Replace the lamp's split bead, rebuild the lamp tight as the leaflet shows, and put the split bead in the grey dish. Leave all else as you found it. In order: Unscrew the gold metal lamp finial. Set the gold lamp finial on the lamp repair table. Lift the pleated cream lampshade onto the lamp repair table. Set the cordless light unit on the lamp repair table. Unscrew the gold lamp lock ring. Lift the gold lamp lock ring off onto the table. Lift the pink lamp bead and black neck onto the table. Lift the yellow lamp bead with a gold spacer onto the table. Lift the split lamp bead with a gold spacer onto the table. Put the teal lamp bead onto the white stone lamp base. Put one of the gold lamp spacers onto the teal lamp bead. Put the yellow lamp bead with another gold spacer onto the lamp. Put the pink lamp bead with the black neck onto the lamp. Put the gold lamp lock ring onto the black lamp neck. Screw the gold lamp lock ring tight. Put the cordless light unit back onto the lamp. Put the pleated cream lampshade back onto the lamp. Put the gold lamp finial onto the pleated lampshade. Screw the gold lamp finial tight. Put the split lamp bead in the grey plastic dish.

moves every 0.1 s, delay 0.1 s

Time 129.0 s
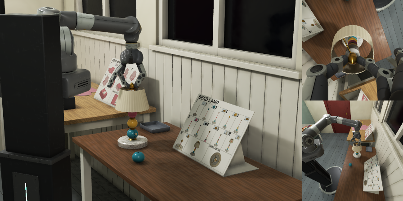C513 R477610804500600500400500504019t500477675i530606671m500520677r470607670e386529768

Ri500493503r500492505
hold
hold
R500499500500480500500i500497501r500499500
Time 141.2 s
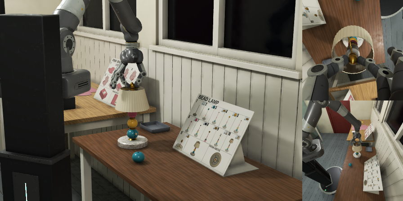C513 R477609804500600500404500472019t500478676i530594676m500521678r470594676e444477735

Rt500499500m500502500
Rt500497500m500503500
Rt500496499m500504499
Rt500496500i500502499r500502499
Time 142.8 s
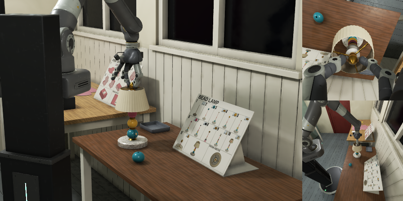C513 R477609803500600500448500586032t500471676i530624657m500526678r470624657e432478741

R501500499499553500500
R500500499500553500500
R500500500500553500500
R499500500500553500500e479509511
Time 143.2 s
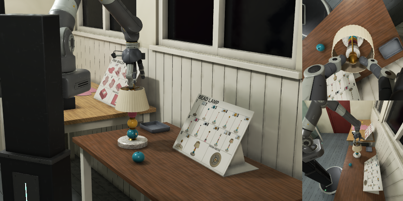C513 R478609803500600500528500596032t500471676i530624657m500526678r470625657e425480745

R500500500500552500500
R500500501500552500500
R501500500500553500500
R500500500500553500500
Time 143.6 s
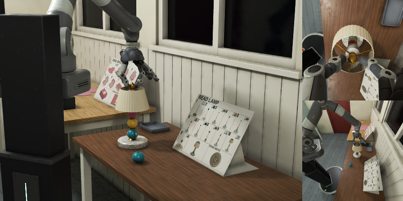C513 R478609804500600500594500534032t500471676i530624657m500526678r470625657e414485751

R500500500500553500500e478516512
R500500500500552500500
R500501500500552500500
R500501499499553500500
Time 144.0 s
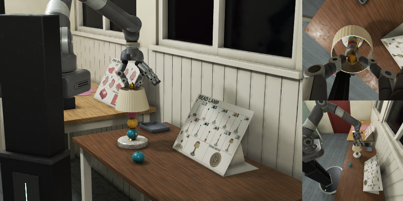C513 R477608804500600500588501453032t500471676i530624657m500526678r470625657e405493756

R500500500499553500500
R500500501500552499500
R500500500500552499500e481525511
R500500499500553500500
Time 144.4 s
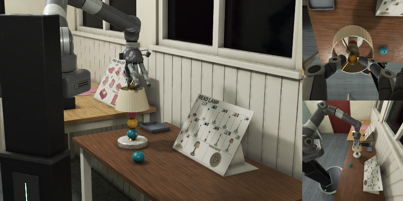C513 R478609804500600500534500406032t500471676i530624657m500526678r470625657e399499760

R501501500500553500500
R501501500500553500500
R500500500500552500500
R500500500500552500500e489529507
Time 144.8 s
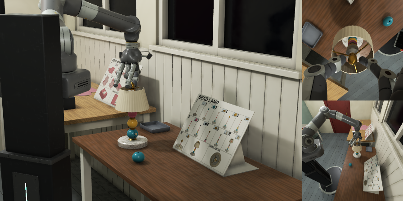C513 R478609804500600500453500412032t500471676i530624657m500526678r470625657e392511764

R500500500500551500500
R500501500500548500500
R501501499500536500500t500506500m500492501
R501500499500515500500m500490501
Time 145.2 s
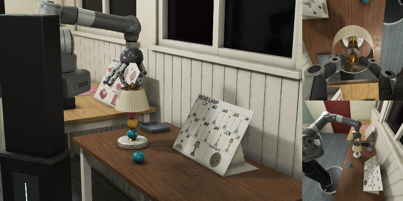C513 R478609804500600500404500472032t500471676i530624657m500526678r470625657e387524767

Rm500495500
R500500500t500506500m500500499
Rt500501499m500495498
Rt500504499i500498502m500489497r500497502
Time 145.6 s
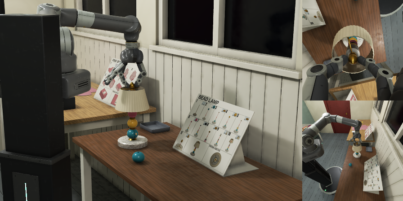C513 R478608804500600500401500485022t500477676i530624657m500523679r470625657e387525767

Rt500506497i500493506m500482494r500493506
R500500500500489500500t500509497m500481494r500493506
R501500500500470500500i500492506r500492506
R501500500500456500500i500492506r500492506
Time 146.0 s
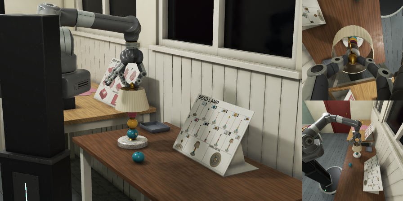C513 R477609804500600500403500478019t500478676i530619662m500521678r470620661e387524767

R501500500500449500500i500492506r500492506e509475495
R501500500500447500500i500492505r500492505
R501500500500447500500i500492505r500492505
R501500500500447500500i500492505r500492505
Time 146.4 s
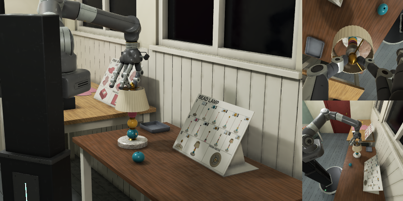C513 R478609804500600500453500412019t500478676i530609669m500520679r470609669e392510764

R501500500500447500500i500492505r500492505
R500500500500447500500i500493504r500492504e514477491
R500500500500448500500r500492504
R500500499500447500500
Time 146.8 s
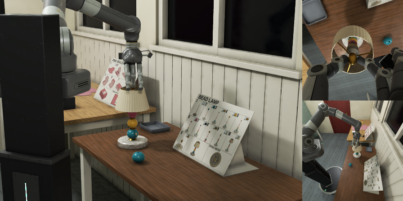C513 R478609804500600500524500403019t500478676i530601674m500520679r470601673e397501761

R500500499500447500500
R501500499500447500500i500498501m500484494r500498501
R500500500500447500500e518484490
R500500499500448500500
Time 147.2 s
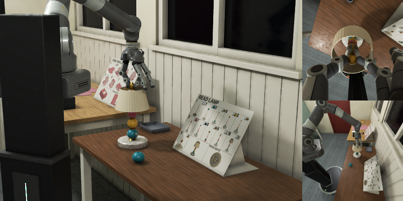C513 R478609804500600500588500453019t500477676i530599675m500519678r470596676e406491755

R500500499500447500500
R501500499500447500500
R501500499500447500500
R501500499500447500500e517490491
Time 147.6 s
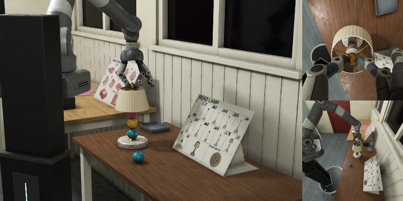C513 R478609804500600500594500533019t500477676i530598676m500519678r470595676e415485750

R501500499500447500500
R501500499500448500500
R501500499500448500500
R501500499500447500500
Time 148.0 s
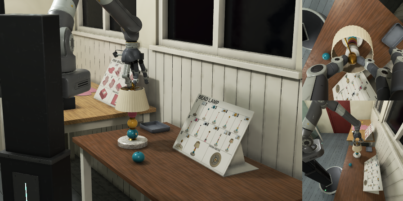C513 R477608804500600500539500592019t500477676i530598676m500520679r470595676e423480746

R501500499500447500500
R502500499500447500500
R502500499500447500500e515497492
R502500499500447500500
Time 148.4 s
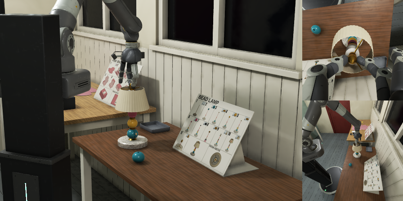C513 R477608804500600500458500591019t500477676i530598676m500520679r470595676e432478741

R502500499500448500500
R502500500500448500500
R502500500500447500500
R502500500500449500500
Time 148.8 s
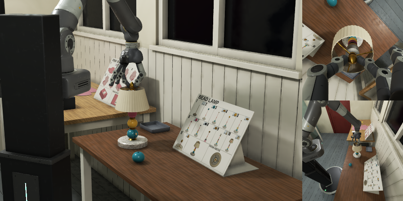C513 R477608804500600500405500530019t500477676i530598676m500520679r470595676e439477738

R501500500500452500500
R501500500500464500500t500505498m500492497e508500496
R501500500500483500500t500499500m500499500
Rt500498500m500501500
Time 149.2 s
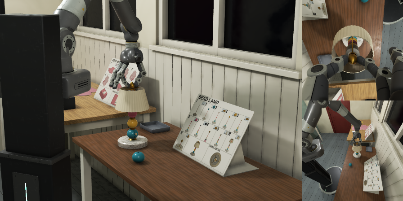C513 R478608804500600500408500460019t500478676i530598676m500521679r470595676e445476734

Rt500497500m500502500
Rt500496500m500503499
Rt500495500i500508496m500505499r500508496
Ri500516491r500517491
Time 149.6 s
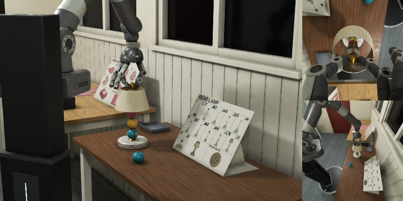C513 R478608804500600500410500457025t500475676i530598676m500524679r470595676e445476734

Ri500516490m500502500r500517490
R500500500500511500500t500499500i500512492r500516489
R500500500500530500500i500506495r500514489
R500500500500544500500i500507495r500512491
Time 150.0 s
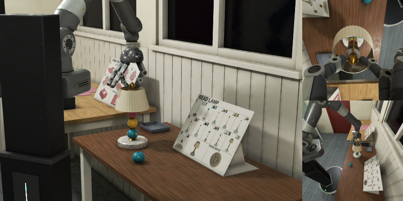C513 R478608804500600500405500470032t500471676i530613667m500527678r470614665e443476735

R499500500500551500500
R500500500500553500500i500505496
R500500500500553500500i500505496r500501499e481502509
R500500499500553500500i500505496
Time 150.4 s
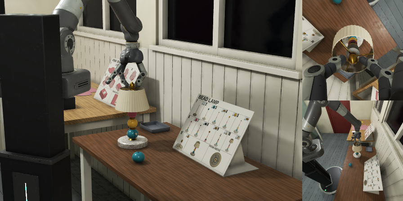C513 R478608804500600500407500538032t500471676i530616664m500527678r470624657e439477738

R499500500500553500500i500505496
R500500500500553500500i500505495
R500500500500553500500i500504496
R500500500500552500500i500504496e480505511
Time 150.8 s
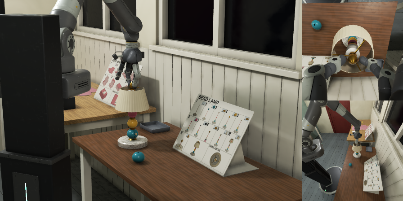C513 R478608804500600500466500594032t500471676i530621660m500527678r470625657e431478742

R500500499500552500500
R499500500500553500500
R500500500500553500500
R500500500500553500500
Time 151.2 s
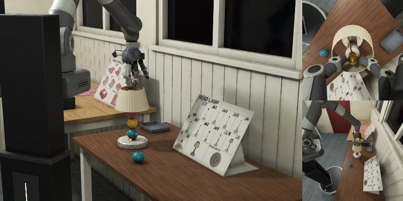C513 R478608804500600500547500588032t500471676i530621661m500527678r470625657e422480746

R499500500500553500500i500505496
R500501499500552500500e479513512
R500501500500552500500
R500500500500553500500i500501499
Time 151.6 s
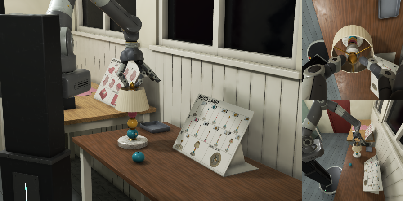C513 R478608803500600500597500525032t500471676i530624658m500527678r470625657e413485751

R500500500500553500500
R500500500500552500500
R500500500500552500500e479521512
R500501500500553500500
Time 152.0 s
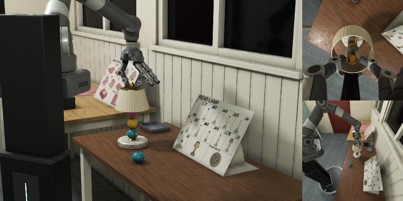C513 R478608804500600500577500437032t500471676i530625657m500527678r470625657e402495757

R500501500500553500500
R500500500500553500500
R500500499500553500500
R500501499500552500500
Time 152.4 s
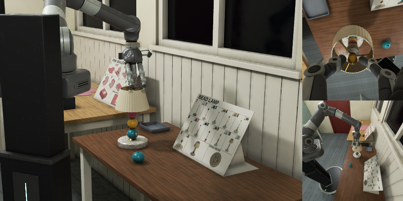C513 R477608804500600500515500401032t500471676i530625657m500527678r470625657e396502761

R500501500500552500500e486529509
R500501500499553500500
R500500500500553500500
R500500500500551500500
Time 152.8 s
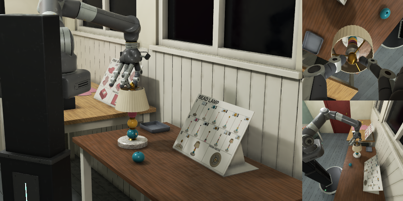C513 R477609803500600500437500423032t500471676i530625657m500527678r470625657e390515765

R501501499500548500500
R501501500500535500500t500505500m500494500
R500500500500515500500
Rt500505500m500494500
